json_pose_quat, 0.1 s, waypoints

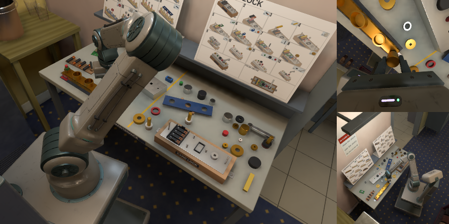R 419 72 97, 0 0 -100, 61 -80 0, 35. Base. Camera -171 -319 745, 65 15 -75, 34 -94 11
{"arm": {"position": [0.419, 0.072, 0.097], "rotation": [0.001, -0.948, -0.319, -0.001], "gripper": 0.035}, "base": [0.000, 0.000, 0.000]}

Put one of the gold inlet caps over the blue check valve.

{"arm": {"position": [0.419, 0.072, 0.088], "rotation": [0.001, -0.949, -0.316, -0.002], "gripper": 0.025}, "base": [0.000, 0.000, -0.001]}
